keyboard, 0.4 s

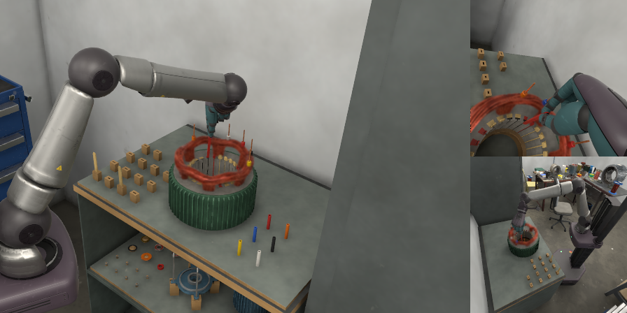R -17 716 1254, -5 99 10, -19 -11 98, 0, tips 16 41 125, 17 54 126, 6 45 63, -10 43 56, -22 42 51. Base. Camera 951, 4 54 84, 100 -7 0

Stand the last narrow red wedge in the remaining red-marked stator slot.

> a1 f6 w15 k3 l1
